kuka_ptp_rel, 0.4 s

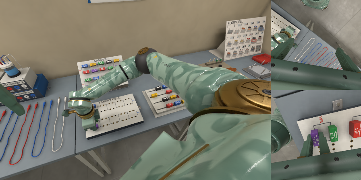R joints 81 24 -107 91 -126 81 -16, 435 -97 47, -1 0 -100, 90 -43 -1, 16. L joints 139 25 -107 111 161 -98 106, 339 77 415, 0 0 -100, 0 100 0, 110. Torso joints 438. Base. Head -44 46. Camera 93 -55 597, 50 -48 -72, -69 -72 0

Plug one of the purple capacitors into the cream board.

R: PTP_REL {A1 -0.75, A2 -0.41, A3 -0.15, A4 -0.97, A5 -0.18, A6 -0.63, A7 -0.05}
R: GRIP(0.0)
L: PTP_REL {A1 -0.04, A2 -0.01, A3 -0.02, A4 -0.16, A5 0.04, A6 -0.10, A7 -0.09}
